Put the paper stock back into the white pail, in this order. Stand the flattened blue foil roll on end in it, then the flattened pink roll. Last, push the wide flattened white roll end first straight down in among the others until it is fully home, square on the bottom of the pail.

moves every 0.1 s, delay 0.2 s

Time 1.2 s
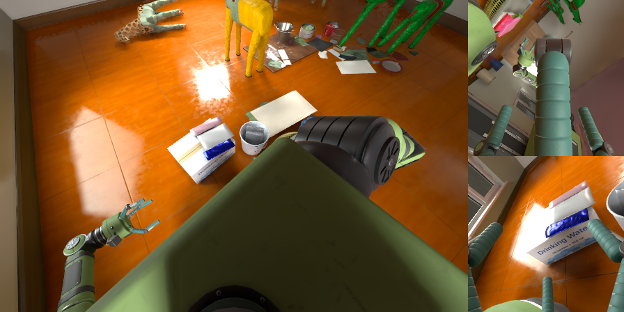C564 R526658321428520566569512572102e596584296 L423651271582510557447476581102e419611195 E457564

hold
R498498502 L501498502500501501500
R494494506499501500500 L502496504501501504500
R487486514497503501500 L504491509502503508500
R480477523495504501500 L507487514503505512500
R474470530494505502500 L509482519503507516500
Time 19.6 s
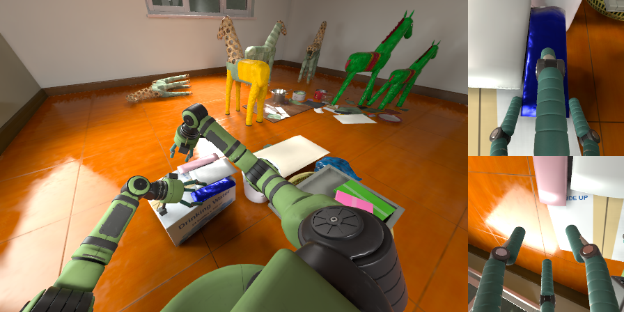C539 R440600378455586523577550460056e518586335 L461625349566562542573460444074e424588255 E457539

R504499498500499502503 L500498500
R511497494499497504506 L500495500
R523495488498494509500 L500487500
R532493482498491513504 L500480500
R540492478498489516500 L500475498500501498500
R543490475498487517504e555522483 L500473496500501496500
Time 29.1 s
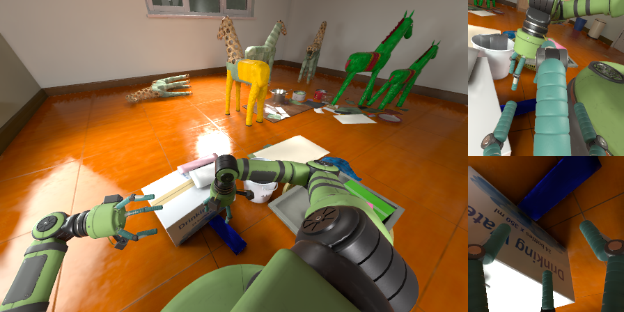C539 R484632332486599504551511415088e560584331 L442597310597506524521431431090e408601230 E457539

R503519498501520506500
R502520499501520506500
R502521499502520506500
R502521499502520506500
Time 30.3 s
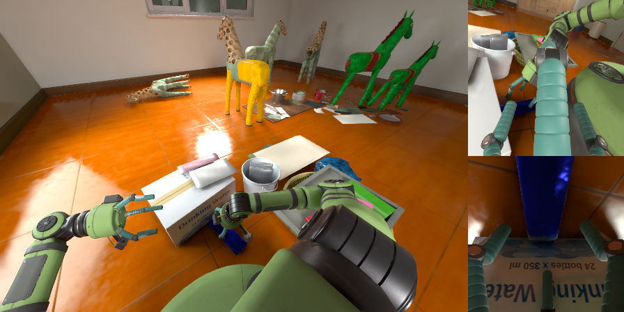C539 R486654331474593525475518405088e570592320 L442597310597506524521431431090e408601230 E457539

hold
R500500500
hold
hold
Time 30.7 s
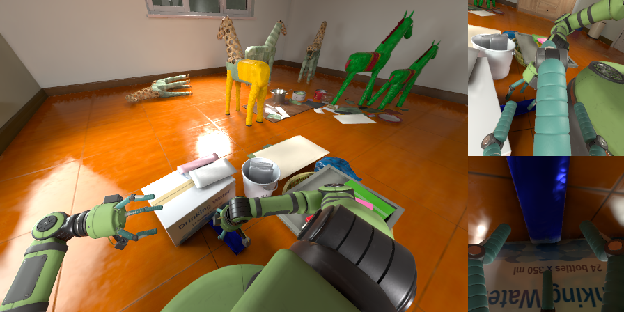C539 R486655331474593527469518407088e571594318 L442597310597506524521431431090e408601230 E457539

R499507501
R498515502
R498523503
R498525504
R498522503
R499518501
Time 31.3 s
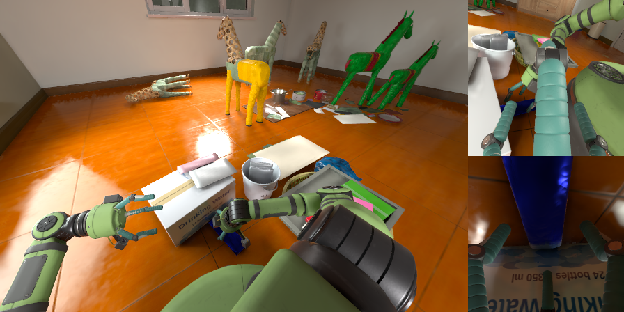C539 R486660331474593527469518407088e570596317 L442597310597506524521431431090e408601230 E457539

R499513500
R500510500
hold
hold
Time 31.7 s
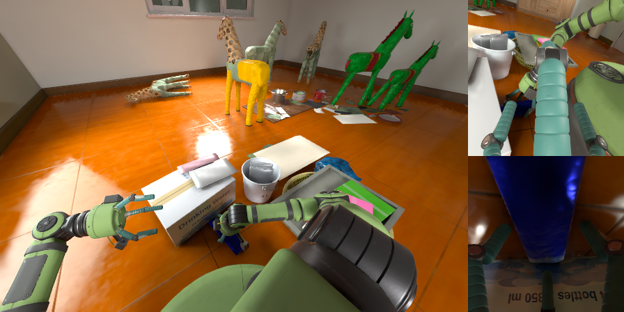C539 R485667332474593527469518407088e568599315 L442597310597506524521431431090e408601230 E457539

R500500500
R500500500500500500484
hold
hold
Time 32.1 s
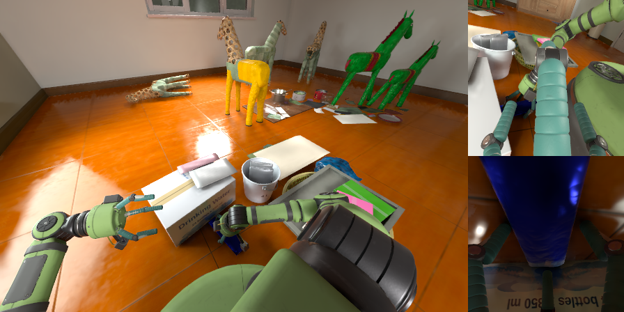C539 R485668332474593527469518407088e568600315 L442597310597506524521431431090e408601230 E457539

hold
R499502500500500500496
hold
hold
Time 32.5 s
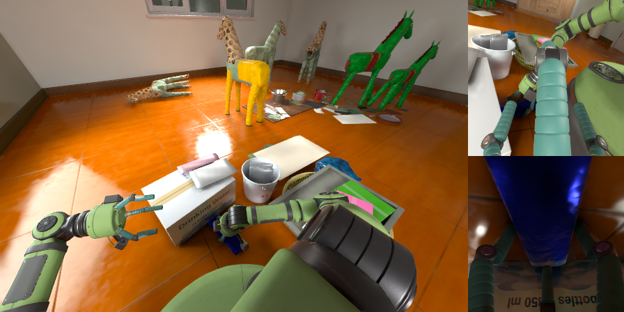C539 R485668332474593527469519407074e568600315 L442597310597506524521431431090e408601230 E457539

R500502500
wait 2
R502498499
R503492497500499500500
R506483493500496500500
R507475491500492500500
R506472491500487500500
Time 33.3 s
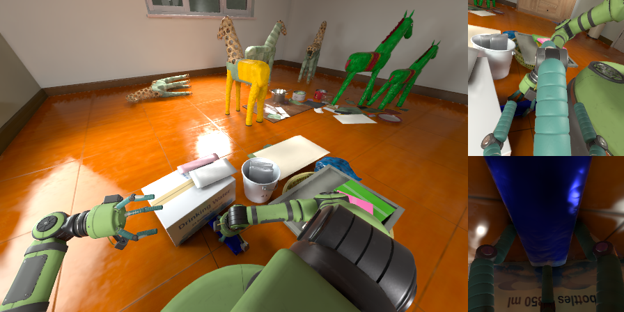C539 R485667332474593527469519407073e569599315 L442597310597506524521431431090e408601230 E457539

R502472493500482500500
R499473495500479500500
R499474496500478500500
R499474496500478500500
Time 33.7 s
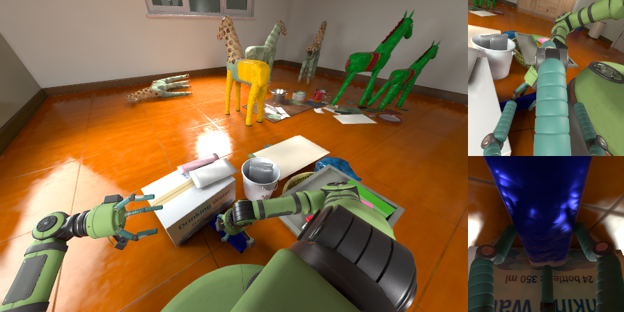C539 R487657329470593523484519403073e573591319 L442597310597506524521431431090e408601230 E457539

R499474496500478500500
R498473496500478500500
R497472496499478500500
R495467498499478500500
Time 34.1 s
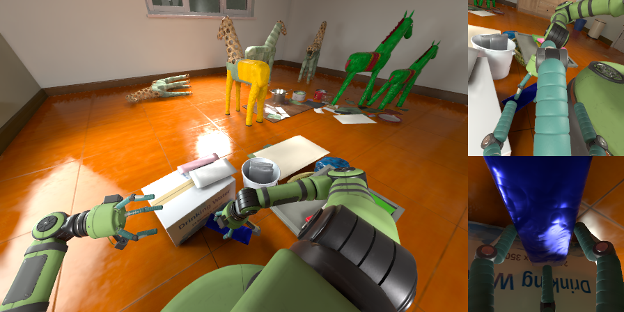C539 R487648327465593514511519403073e575581323 L442597310597506524521431431090e408601230 E457539

R492461499500478500500
R489457500500478501500
R487456501500478501500
R481460504500481500500
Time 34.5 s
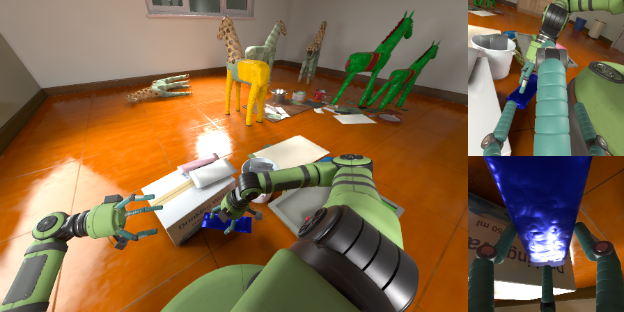C539 R485636326463593503538519410073e576573327 L442597310597506524521431431090e408601230 E457539

R474466508500486500500
R462476513
R452485518500500500500
R447495520500503500500
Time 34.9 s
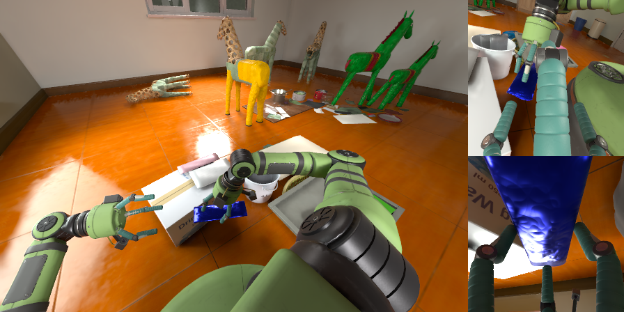C539 R479620327463593494559519422073e570574330 L442597310597506524521431431090e408601230 E457539

R449501519500504500500
R453507517501505500500
R457511516501505500500
R464512513501504500500
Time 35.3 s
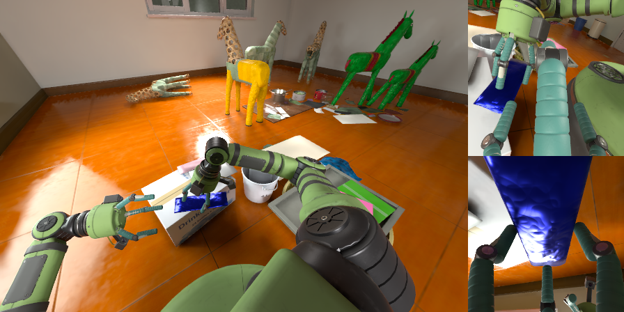C539 R461617334463593493559518421073e549584335 L442597310597506524521431431090e408601230 E457539

R472510511501503501500
R484506507
hold
hold
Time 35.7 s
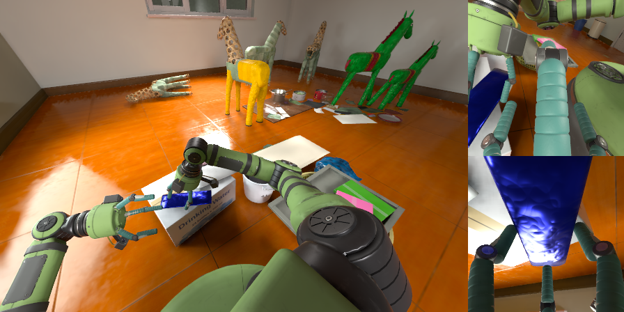C539 R446620339463593496555518419073e534588335 L442597310597506524521431431090e408601230 E457539

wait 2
R500500500
R499502500
R498506501
R497510501
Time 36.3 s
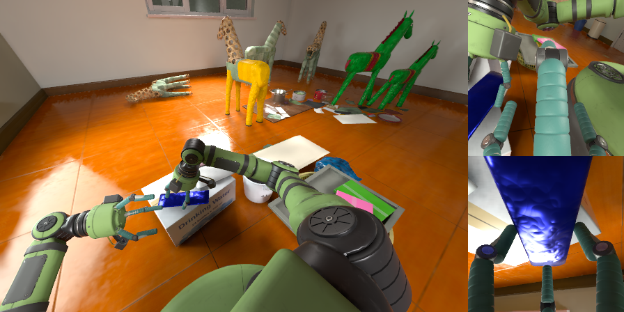C539 R445621340462593497554519418073e533588335 L442597310597506524521431431090e408601230 E457539

R497514502
R496514501
R497513502
R497509501
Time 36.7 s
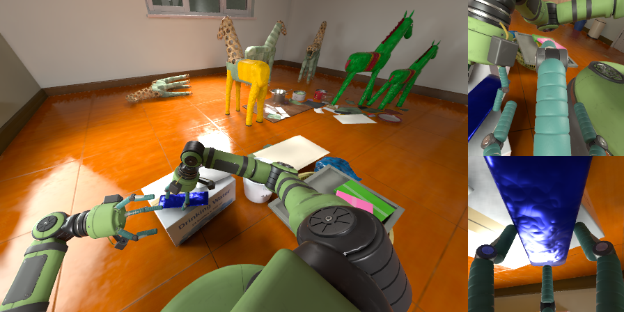C539 R444624340462593497554519418073e533589335 L442597310597506524521431431090e408601230 E457539

hold
R499501500500500500515
R500500500
hold
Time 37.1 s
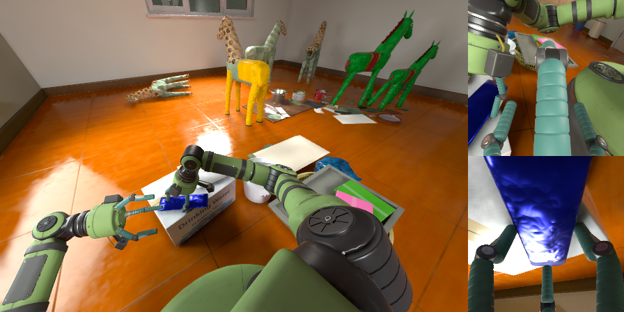C539 R443628340462593496554519418073e532590334 L442597310597506524521431431090e408601230 E457539

hold
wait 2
R502500500499500502500
R505498501499500505500
R510496501499500510500
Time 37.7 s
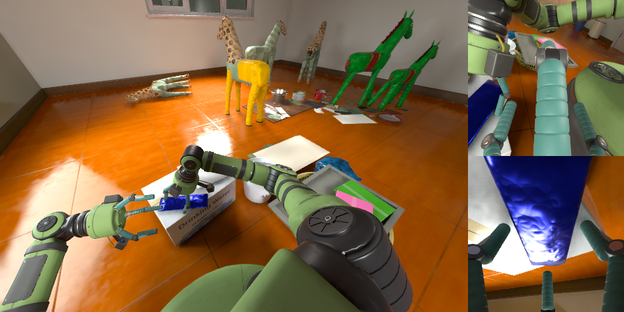C539 R443628340462593496554519418089e532590334 L442597310597506524521431431090e408601230 E457539

R514493501499500514500
R518492502498500517500
R519491502498500519500
R519493502498500519500
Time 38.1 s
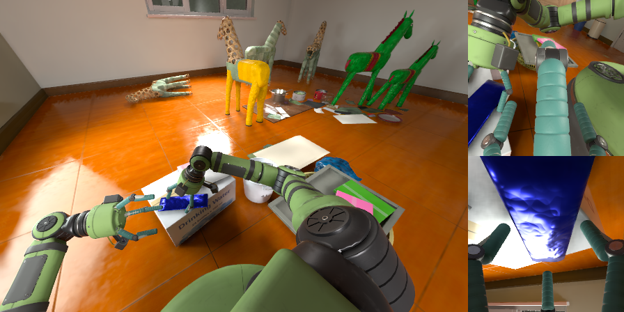C539 R446627341453588495552524418089e541591333 L442597310597506524521431431090e408601230 E457539

R519495502498500519500
R519497502498499519500
R519499502498499519500
R517499501498500517500
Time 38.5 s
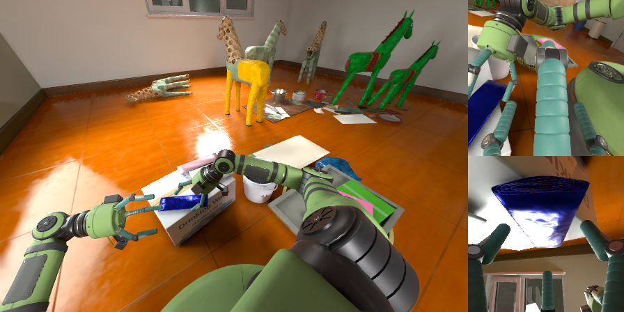C539 R453624342433574493545533417089e559589329 L442597310597506524521431431090e408601230 E457539

R514499502499501514500
R509499502500501509500
R504500501500500505500
hold
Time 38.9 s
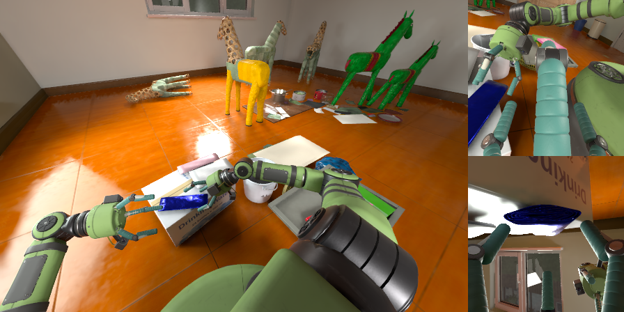C539 R460623342419557492537541417089e572585324 L442597310597506524521431431090e408601230 E457539

R500500500
hold
hold
R500502500
R500504500
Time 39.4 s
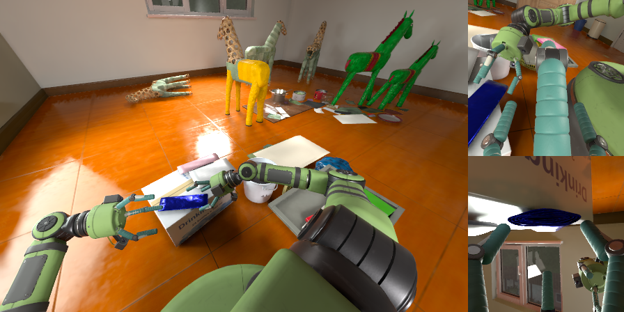C539 R461623342416554492535542417089e574585323 L442597310597506524521431431090e408601230 E457539

R500506500
R500506500500499500500
hold
hold
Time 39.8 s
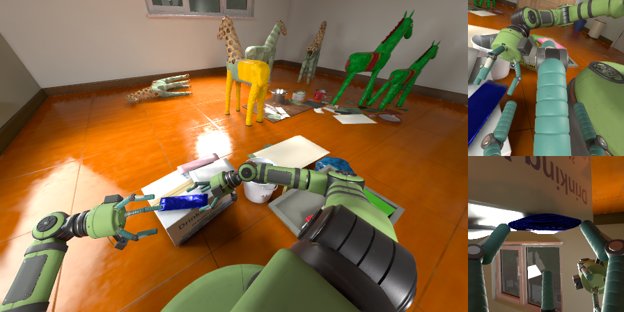C539 R461625342416554491536542417089e573585322 L442597310597506524521431431090e408601230 E457539

hold
R500501500500500499483
hold
hold
hold
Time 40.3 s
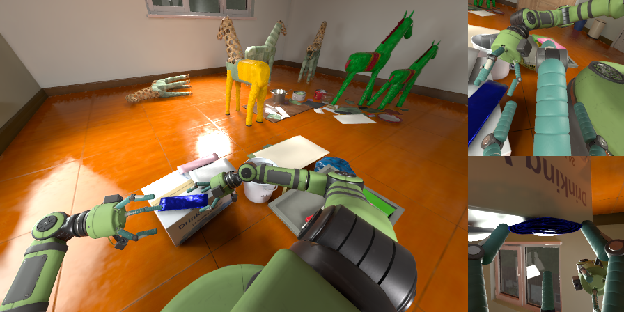C539 R461625343416554491536542417088e573586322 L442597310597506524521431431090e408601230 E457539

R499500500499500501496
hold
hold
hold
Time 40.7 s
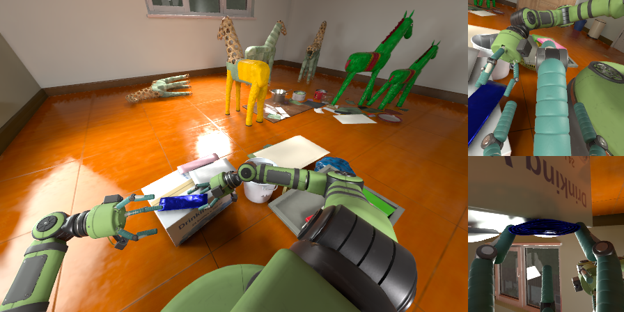C539 R461625342417554491536542417073e573586322 L442597310597506524521431431090e408601230 E457539

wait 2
R500497500501500499500
R500494500502499498500
R501486500503498497500
R502480500504496496500
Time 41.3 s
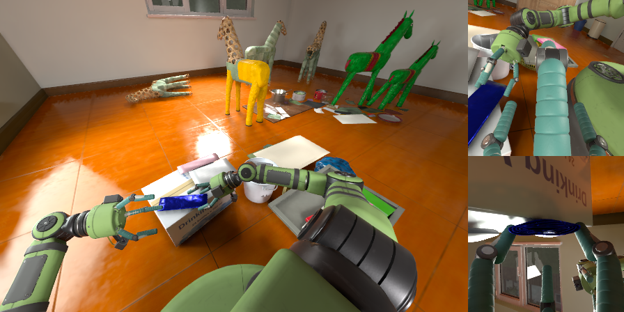C539 R461625342416554491536542417073e573586322 L442597310597506524521431431090e408601230 E457539

R506472502506495494500
R510465505508493492500
R514460507510491490500
R517457508510490489500
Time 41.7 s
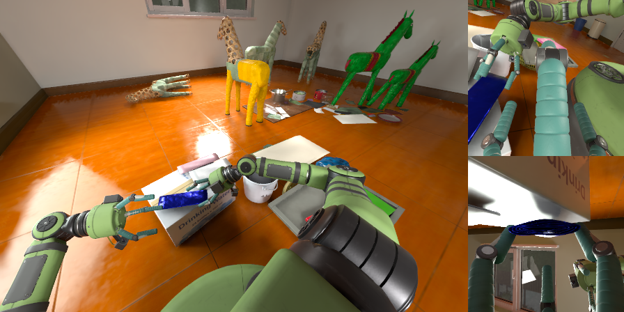C539 R462619343420559490542544421073e573581325 L442597310597506524521431431090e408601230 E457539

R519457508511490488500
R519458509511490488500
R516466508509492490500
R511475506506494493500
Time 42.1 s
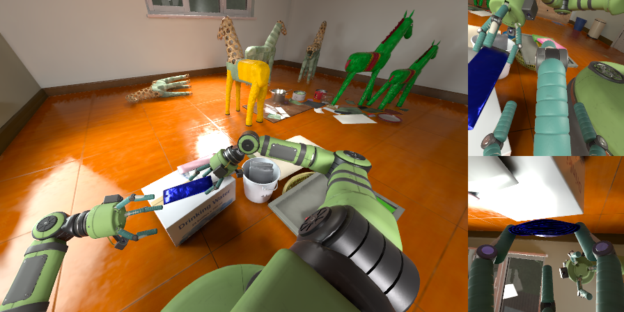C539 R467603345430571490557547432073e573572329 L442597310597506524521431431090e408601230 E457539

R506487503
hold
hold
R499500500500500500500
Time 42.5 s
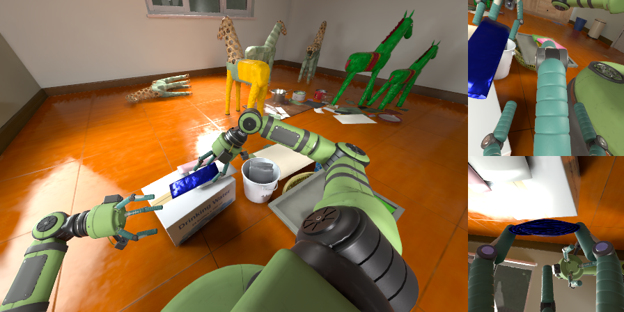C539 R472593348438578492567547442073e571568331 L442597310597506524521431431090e408601230 E457539

hold
hold
R505499501502499498500
R511497502504497496500
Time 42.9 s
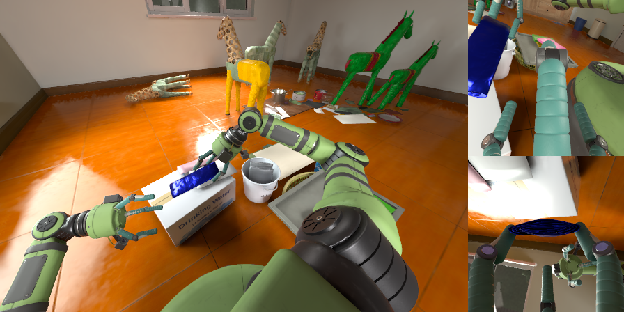C539 R472593348438578491567546442073e571568331 L442597310597506524521431431090e408601230 E457539

R521494504507494493500
R529492506509492491500
R535491507511490488500
R538490508513489487500
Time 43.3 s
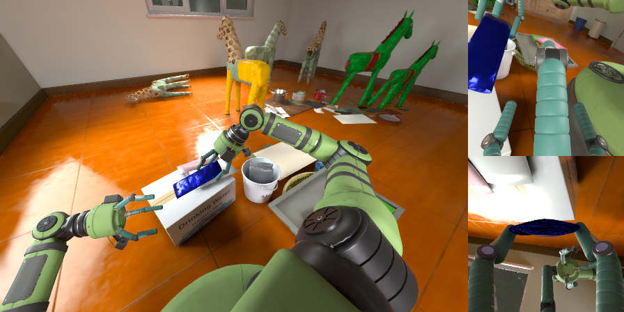C539 R476592349442581493571546447073e572566331 L442597310597506524521431431090e408601230 E457539

R539490508513488486500
R540489509513488486500
R540489509513489486500
R539489509513489486500
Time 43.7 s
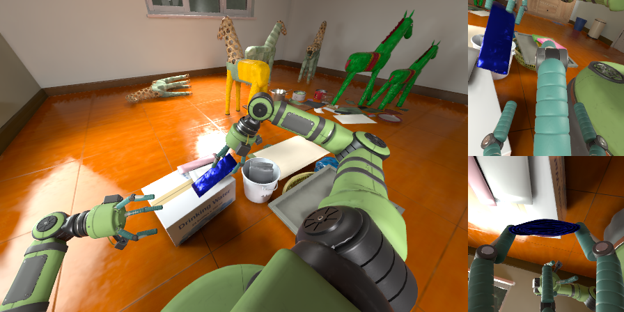C539 R489588351456590500584541464073e577558329 L442597310597506524521431431090e408601230 E457539

R536490509513489486500
R532492509513489486500
R527494509513489487500
R522496510512488486500
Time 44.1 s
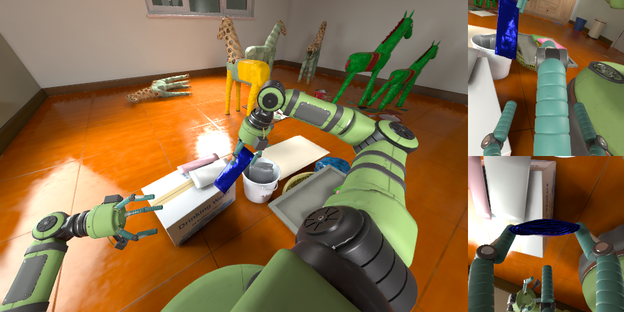C539 R504584355472595510594530483073e583548325 L442597310597506524521431431090e408601230 E457539

R519497511512488486500
R518497511513489486500
R518496510513489487500e503495496
R518496510513489487500e504492494
